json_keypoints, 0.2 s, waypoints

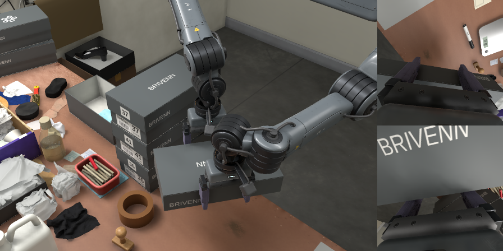R 476 -85 246, 1 0 -100, 85 -52 1, 94. L 576 81 249, 0 0 -100, 85 -52 0, 94. Base. Camera 1057 465 1006, -52 -55 -65, -73 69 0
{"right": {"points": [474.8, -84.3, 366.5, 427.0, -54.9, 246.0, 524.4, -114.2, 246.9]}, "left": {"points": [575.9, 81.6, 369.3, 624.5, 51.7, 249.3, 527.1, 111.0, 249.3]}, "base": [0.0, 0.0, 0.000]}

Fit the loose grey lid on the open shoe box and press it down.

{"right": {"points": [470.6, -65.7, 402.0, 427.3, -28.4, 282.0, 514.1, -102.3, 282.0]}, "left": {"points": [592.2, 76.6, 402.1, 635.1, 39.1, 282.1, 548.9, 113.7, 282.1]}, "base": [-0.1, 0.2, 0.000]}
